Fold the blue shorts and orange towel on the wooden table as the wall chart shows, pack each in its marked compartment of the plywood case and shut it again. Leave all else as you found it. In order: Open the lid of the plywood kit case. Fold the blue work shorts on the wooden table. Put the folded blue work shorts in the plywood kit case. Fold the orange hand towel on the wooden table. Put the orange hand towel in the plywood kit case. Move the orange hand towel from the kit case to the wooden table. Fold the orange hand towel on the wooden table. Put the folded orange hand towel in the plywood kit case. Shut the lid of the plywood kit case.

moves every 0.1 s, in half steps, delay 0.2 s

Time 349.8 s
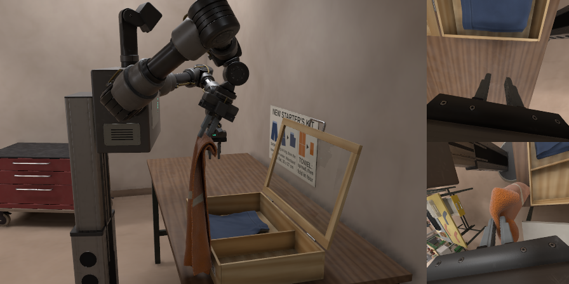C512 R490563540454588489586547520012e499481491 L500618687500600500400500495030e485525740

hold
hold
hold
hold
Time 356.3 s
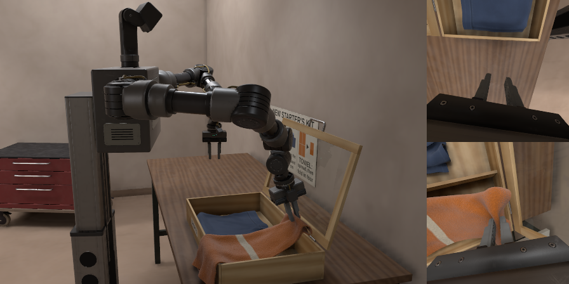C512 R568636558529595507593470522011e523535508 L500618687500600500400500495030e485525740

R504438501
R502448501
R502462501
R502480501
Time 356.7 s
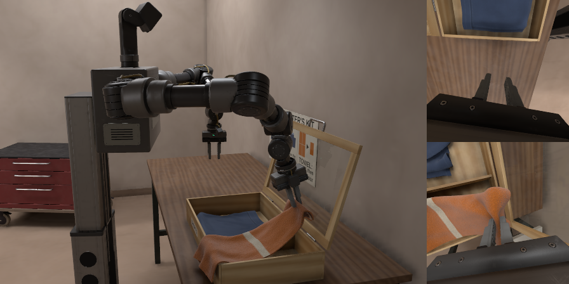C512 R569623558530595507593470522011e523526507 L500618687500600500400500495030e485525740

hold
hold
hold
hold
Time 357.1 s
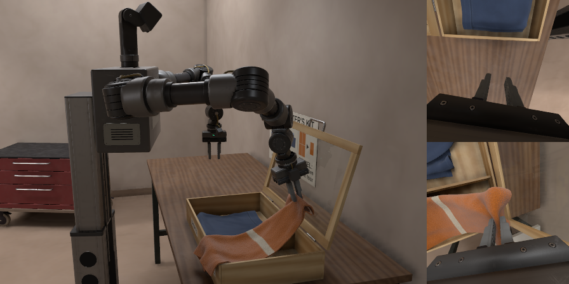C512 R569620558529595507593470522011e522523507 L500618687500600500400500495030e485525740

hold
hold
hold
hold
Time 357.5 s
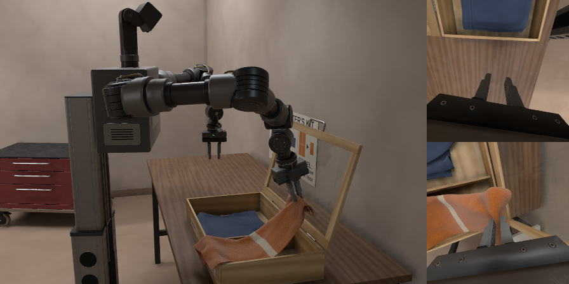C512 R569620558529595507593470522011e522523507 L500618687500600500400500495030e485525740

hold
hold
hold
hold
